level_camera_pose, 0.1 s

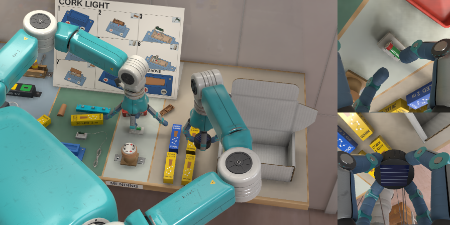R 106 1191 1035, 0 100 1, -3 1 -100, 39, tips 0 -26 121, 27 0 122, 0 26 122, -26 0 121. L -88 1278 1178, 0 100 1, 14 -1 99, 23, tips 0 18 111, 92 0 112, 0 -18 111, -92 0 112. Base. Camera 1320, 1 72 69, 100 -1 0
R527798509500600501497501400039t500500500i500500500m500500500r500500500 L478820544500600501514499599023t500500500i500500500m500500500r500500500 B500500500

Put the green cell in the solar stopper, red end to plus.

R527798509500600501497501400024t500531479i456497466m503459469r538497475 L478825544500600501514499599023i504500496r497500497
